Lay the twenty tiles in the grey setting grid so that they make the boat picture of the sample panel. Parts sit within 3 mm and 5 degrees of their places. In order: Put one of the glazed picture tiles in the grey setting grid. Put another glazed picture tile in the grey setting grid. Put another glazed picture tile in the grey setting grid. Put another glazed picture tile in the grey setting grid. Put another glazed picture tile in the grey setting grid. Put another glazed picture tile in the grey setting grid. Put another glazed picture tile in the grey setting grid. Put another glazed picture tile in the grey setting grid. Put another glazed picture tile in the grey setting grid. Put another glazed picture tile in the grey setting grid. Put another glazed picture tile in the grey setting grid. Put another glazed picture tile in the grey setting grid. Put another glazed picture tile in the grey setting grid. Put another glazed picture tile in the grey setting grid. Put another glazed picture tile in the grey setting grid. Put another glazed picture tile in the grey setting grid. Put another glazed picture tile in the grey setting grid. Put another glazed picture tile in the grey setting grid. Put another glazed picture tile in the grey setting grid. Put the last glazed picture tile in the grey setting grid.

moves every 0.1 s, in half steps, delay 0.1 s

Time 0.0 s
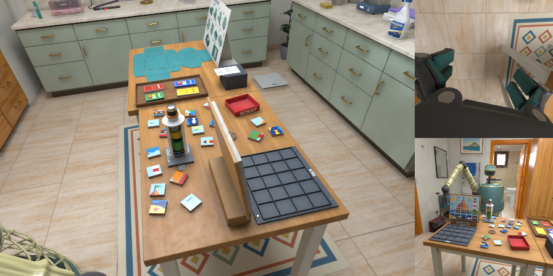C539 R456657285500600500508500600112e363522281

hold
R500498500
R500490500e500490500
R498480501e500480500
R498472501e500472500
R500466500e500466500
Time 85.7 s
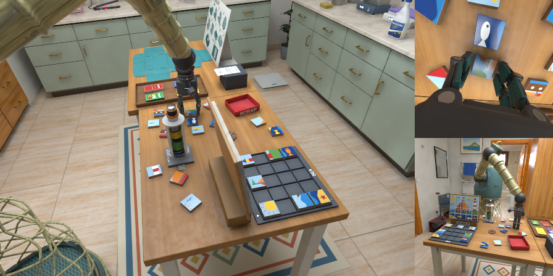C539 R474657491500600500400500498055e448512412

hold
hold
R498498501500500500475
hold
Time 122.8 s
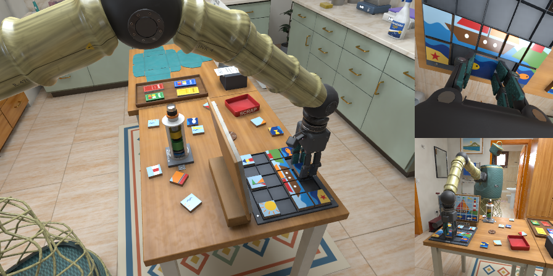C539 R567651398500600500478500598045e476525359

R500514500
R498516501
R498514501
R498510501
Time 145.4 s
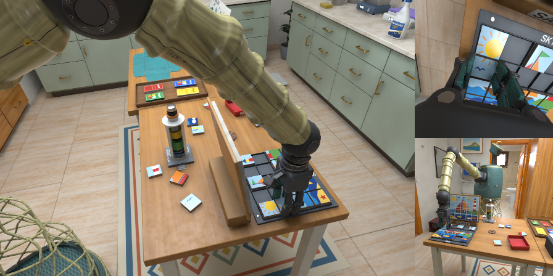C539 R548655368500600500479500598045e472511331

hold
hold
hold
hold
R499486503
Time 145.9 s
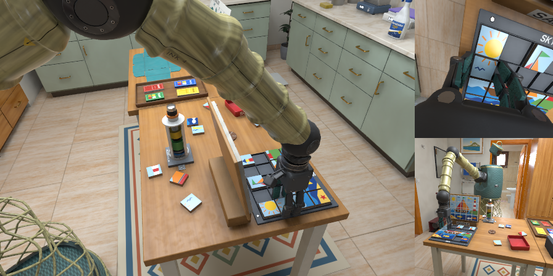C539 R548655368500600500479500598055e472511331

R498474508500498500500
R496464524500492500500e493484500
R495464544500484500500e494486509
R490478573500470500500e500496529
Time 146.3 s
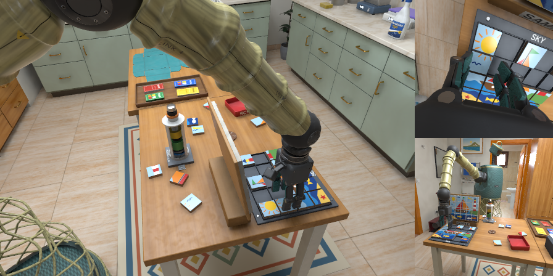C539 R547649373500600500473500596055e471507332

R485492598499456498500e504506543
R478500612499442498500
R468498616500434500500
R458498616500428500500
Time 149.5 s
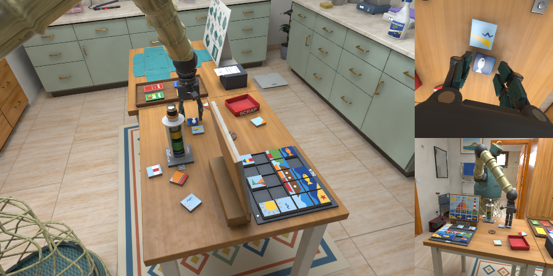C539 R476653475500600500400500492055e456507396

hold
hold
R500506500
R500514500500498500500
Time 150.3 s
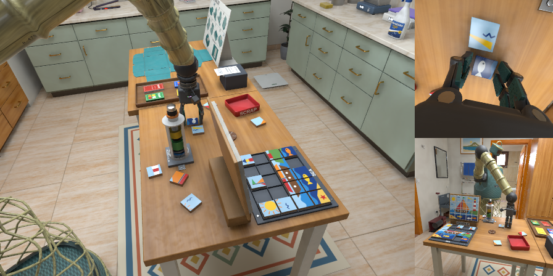C539 R477657475500600500400500491055e457510397

R500502500
R500502500500500500475
hold
hold
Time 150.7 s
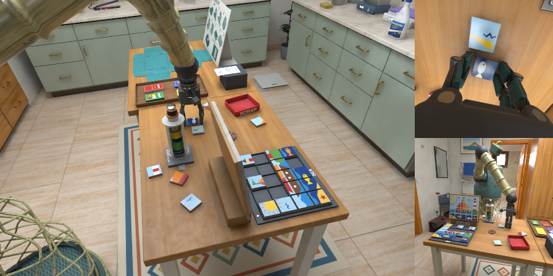C539 R477658475500600500400500492045e457510397

R497498499
hold
hold
hold
R500486500
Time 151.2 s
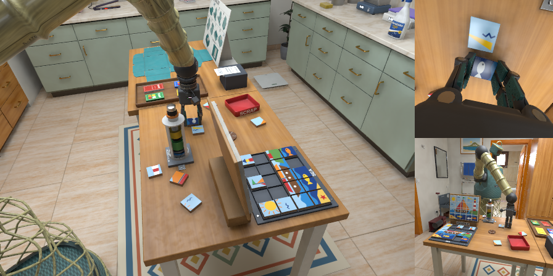C539 R477658475500600500400500492045e457510397

R502472499
R508456495
R517448486
R541456468e517484449
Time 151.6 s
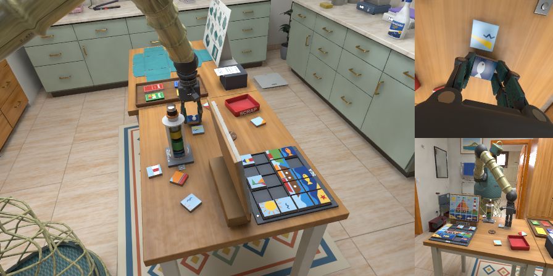C539 R478651475500600500400500491045e456505393

R564470451498498501500
R582486439
R594494432500496500500
R596498428500494500500e538522427
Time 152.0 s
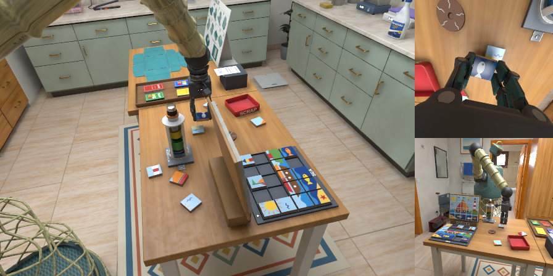C539 R493645463500600500400500490045e463506379

R596498428e535524429
R596500428502496499500e531526434
R594502429499494498500e526528438
R596500428499494498500
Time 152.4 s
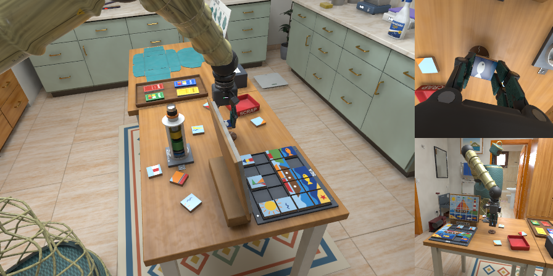C539 R517645445500600500401500486045e470512364

R596498428
R596498428500496500500
R594498429500494500500
R594500429501494497500e519538456
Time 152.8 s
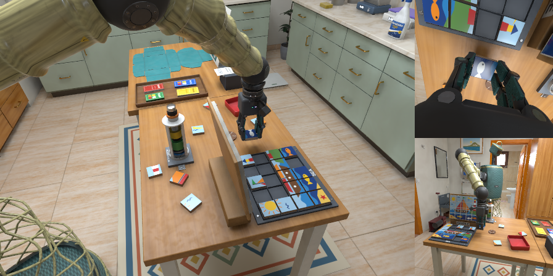C539 R536645431499600500402499482045e475519353

R594498429501496497500e518540462
R591498431499498498500e515540471
R583502436499498498500
R565510453
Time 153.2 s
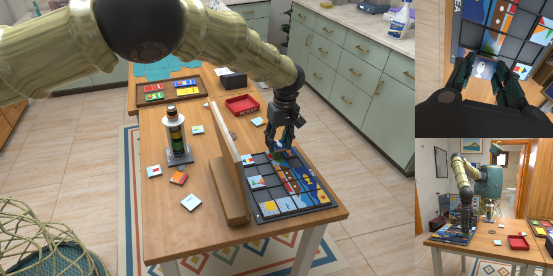C539 R558646414499600500402499479045e478528346

R545518466499498498500
R524520482
R508516495
R502510499
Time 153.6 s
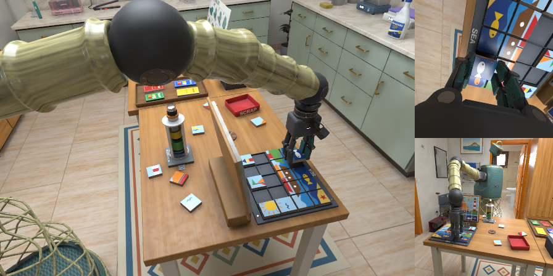C539 R565650409500600500402500479045e480534346

R498504501
R498500501
hold
hold
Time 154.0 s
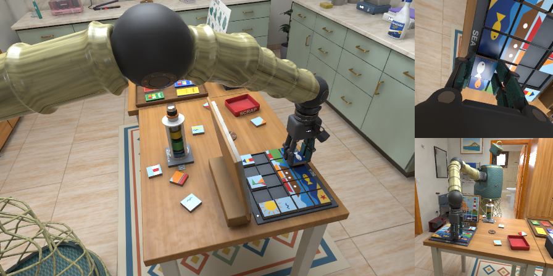C539 R565651409500600500402500479045e480535347

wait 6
R497496502
hold
hold
hold
R498502501
R497506502
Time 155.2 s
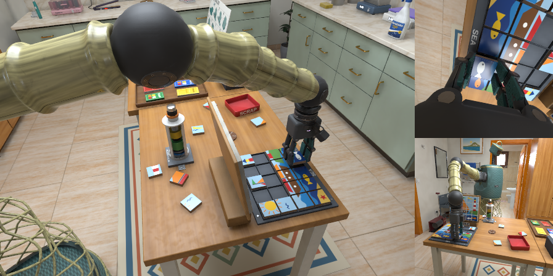C539 R565651409500600500402500479045e480535347

R497508502
R498510501
R498510501
R498508501
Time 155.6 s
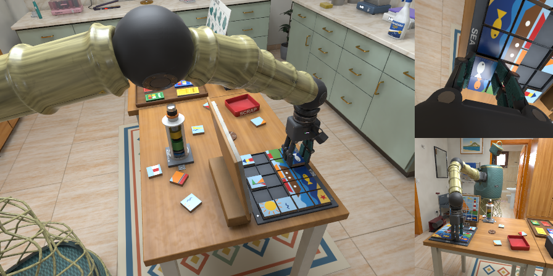C539 R564654410500600500402500479045e480536348

hold
hold
hold
R497498499500500500510
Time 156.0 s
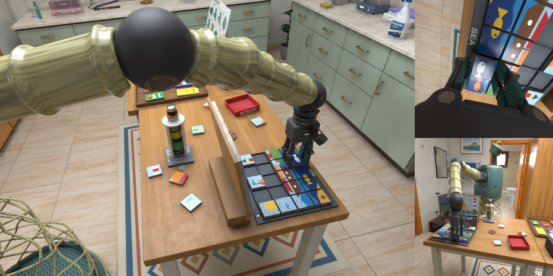C539 R564654410500600500402500479045e480536348

hold
hold
hold
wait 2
R497486502
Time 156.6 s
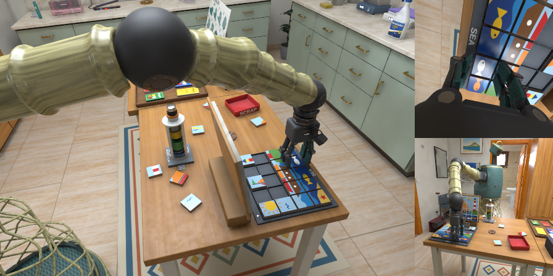C539 R564654409500600500402500479055e480536348

R492472505500502500500
R477464515502508499500
R458468527500516500500e488460493
R434478545500530500500e488454510
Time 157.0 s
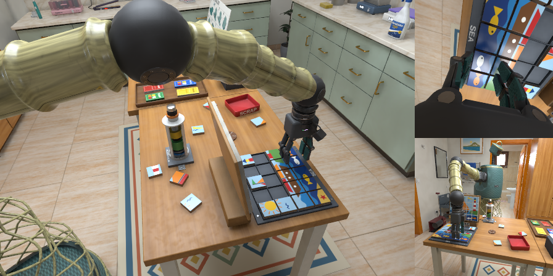C539 R561649412500600500402500483055e479530346

R414492563500542500500e484448530
R405500574498552501500e480448549
R400502577498562501500
R399502580500568500500
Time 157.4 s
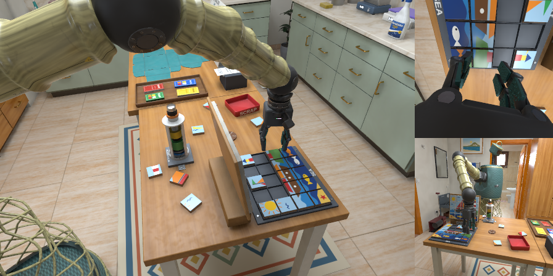C539 R543647426500600500401500516055e474518356

R398502578501572502500
R399502576501574502500
R398502574500574500500e453454588
R394502569498572501500
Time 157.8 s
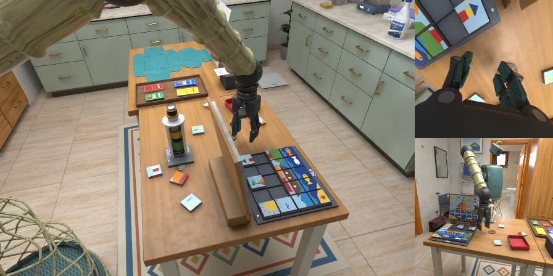C539 R521648442501600500424500565055e465507375

R392502565501570502500
R391500559501562502500
R393504548498552501500
R408508538500540500500
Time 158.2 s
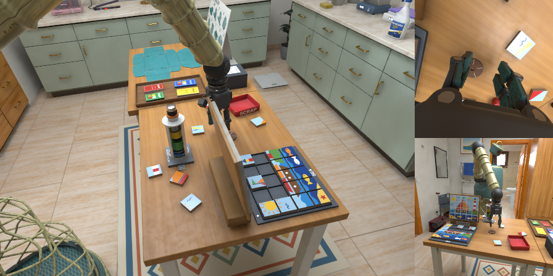C539 R497649456500600500464500593055e451497395

R428512525500528500500
R451514513501518502500
R471514507501510502500
R488508503
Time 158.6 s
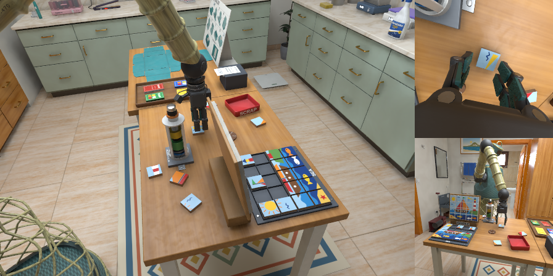C539 R484652461500600500483500599055e444495403

hold
hold
hold
hold
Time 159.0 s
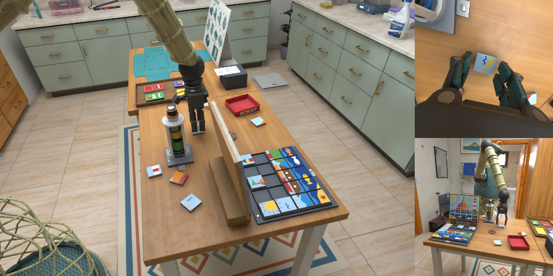C539 R483652461500600500484500599055e444496404

hold
hold
R500500500
R500502500
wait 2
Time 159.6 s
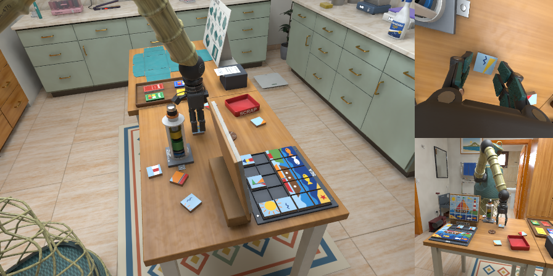C539 R483653461500600500484500599055e444496404

R500498500
R500500500
R497506502
R495514503
R497520502
R498520501
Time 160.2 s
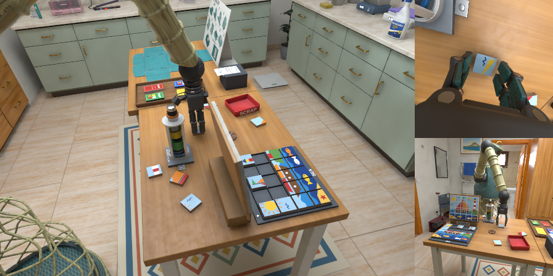C539 R482655462500600500484500599055e444498405

R500514500
R500508500
Re505504497
hold
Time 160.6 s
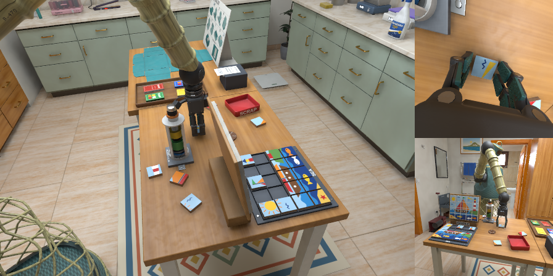C539 R482658462500600500484500599055e445499406

hold
hold
R498500501500500500475
hold
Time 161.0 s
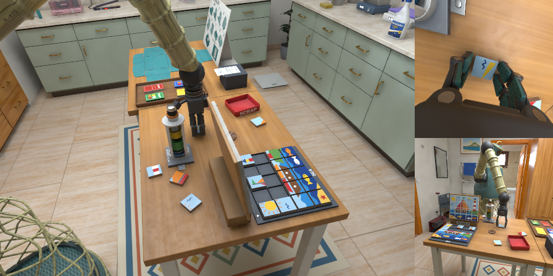C539 R482658462500600500484500599055e445499405

hold
hold
hold
R500498500
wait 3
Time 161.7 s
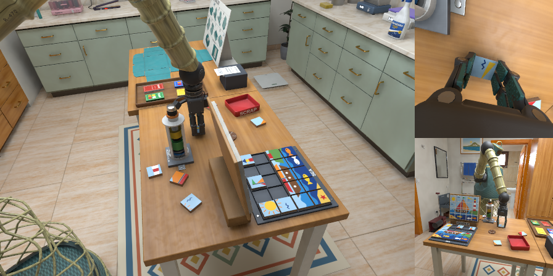C539 R482658462500600500484500599045e445499405

R500486500
R503470501
R512454500500496500500
R526446495498490501500
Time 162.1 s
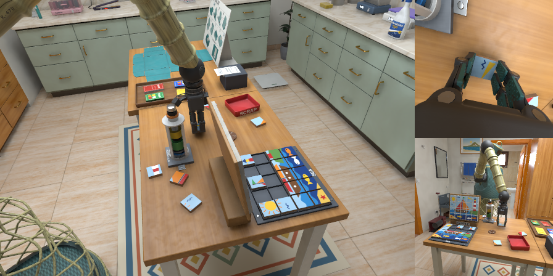C539 R484650462500600500481500598045e445496403

R557456489498478501500
R586474482500464500500
R607490471500448500500e568538425
R614496459502436499500
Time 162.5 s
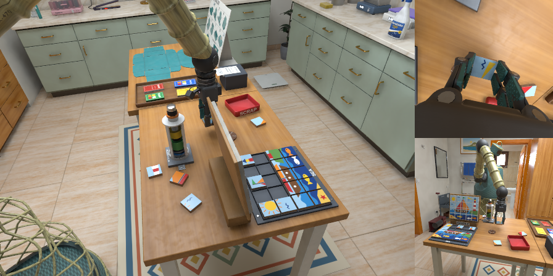C539 R500645458500600499457500590045e454499391

R611500440502426499500
R601498424502420499500
R581500409500418500500
R564498394499418498500e543528383
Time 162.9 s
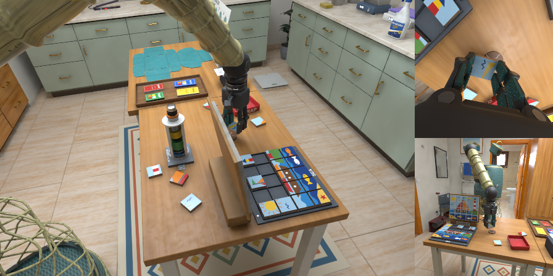C539 R524646439499600500411500545045e468508369

R545498382501420497500
R527498380500426500500
R508500385500436500500
R499500396500448500500
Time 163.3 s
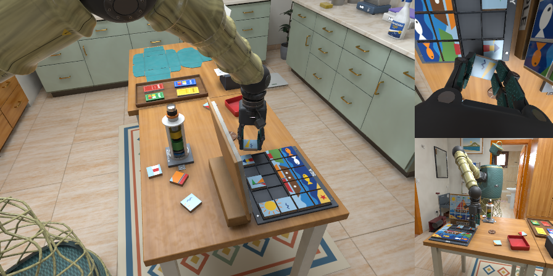C539 R529646413500600501400500495045e473511342

R492510414498462501500e502506415
R491518439498476501500e503512446
R494524466e502510475
R497520488499496498500e504510495
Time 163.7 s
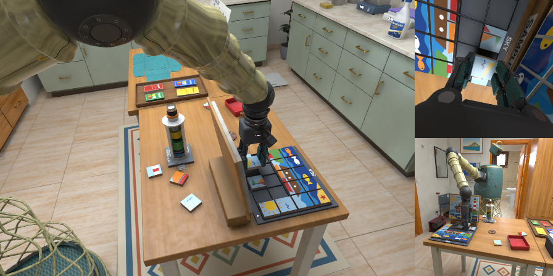C539 R528649402500600501402500479045e473513328

R496512498e502506503
R497504499500500500500e502504503
hold
hold
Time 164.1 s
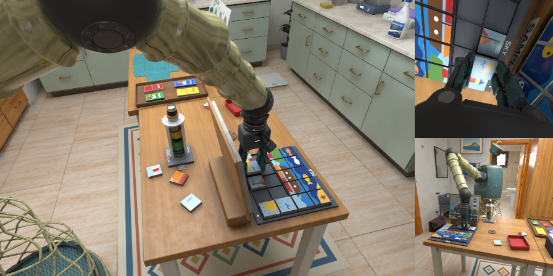C539 R528651401500600500402500479045e473513328

R498500501
hold
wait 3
R497502502
R498508504
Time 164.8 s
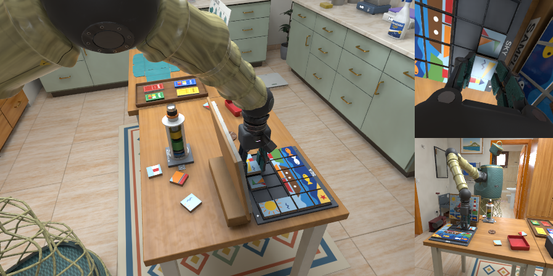C539 R528651401500600500402500479045e473514329

R498514504
R498516501
R497514499
R497508499
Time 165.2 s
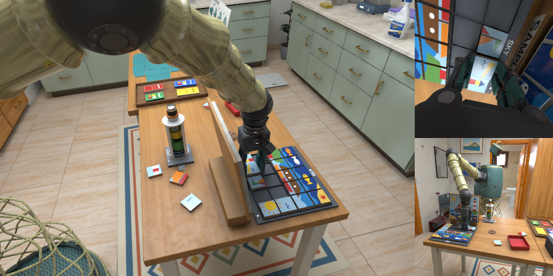C539 R528654402500600500402500479045e474515330

R498504501
hold
hold
hold
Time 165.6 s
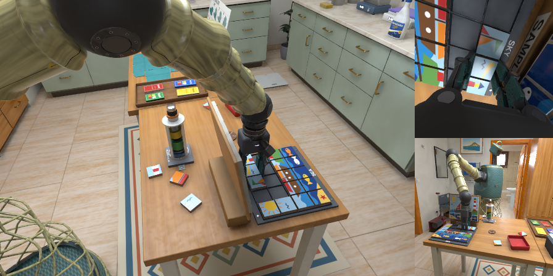C539 R528656402500600500402500479045e474516331

R500498500500500500510
hold
hold
hold
R498500501
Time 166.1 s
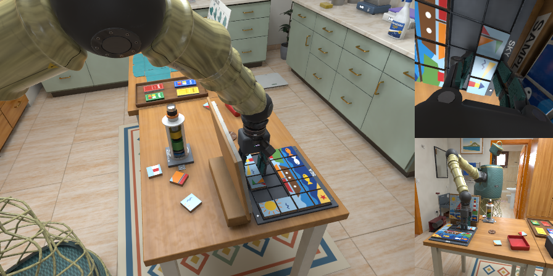C539 R528656402500600500402500479055e474516331

hold
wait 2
R503484501
R509472506500502500500
R517466522500508500500
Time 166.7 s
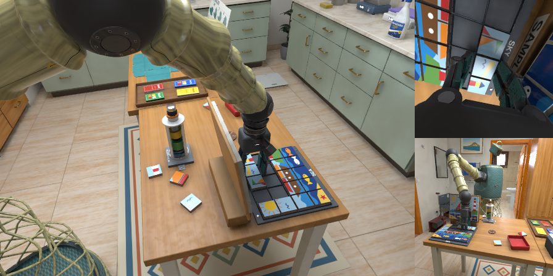C539 R529653402500600500402500479055e474515330

R523468542500518500500
R525478575500534500500e502502568
R523492602499550498500e502510602
R522500617497566499500e497516624
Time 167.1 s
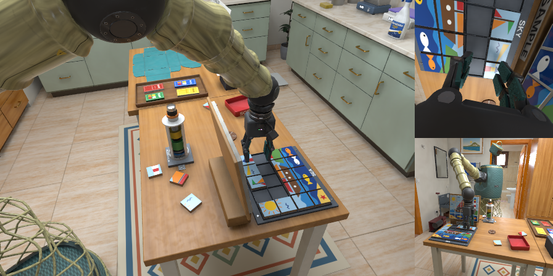C539 R534648417500600500400500504055e474515344

R523502626500578500500
R524502628502584499500
R523502626501584497500
R522502622499578498500
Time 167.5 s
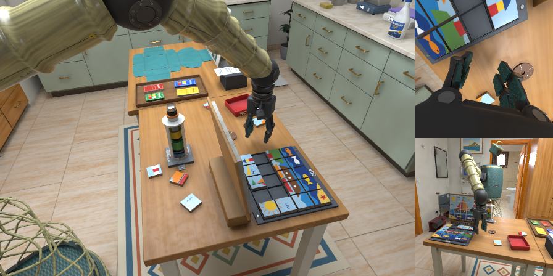C539 R540649447500600500425500566055e471521373

R520502616500568500500
R518506601502552499500e480558587
R514510579501536497500e485556565
R509514551501522497500
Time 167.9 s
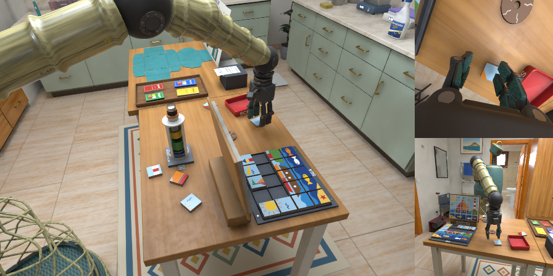C539 R543651466499600499451500587055e467534394

R508514526501512497500
R504508509
hold
hold
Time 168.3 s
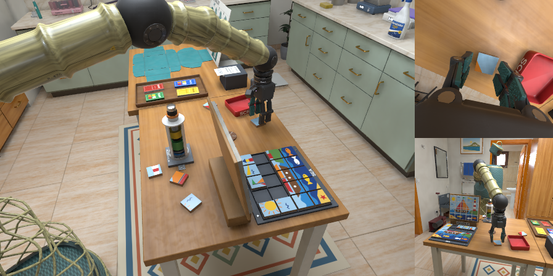C539 R544653470500600500456500590055e466538397

hold
hold
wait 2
R499498498
hold
